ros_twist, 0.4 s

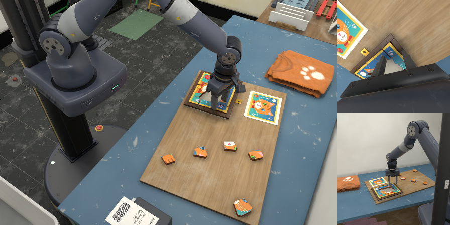R 512 285 58, 0 0 -100, -8 -100 0, 47. Base. Camera 844 -360 798, -44 49 -75, 75 67 0

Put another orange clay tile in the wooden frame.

twist: {linear: {x: 0.181, y: -0.160, z: 0.001}, angular: {x: 0.00, y: -0.01, z: -0.57}}
gripper: {position: 0.047}
cmd_vel: {linear: {x: 0.000, y: 0.000}, angular: {z: 0.000}}
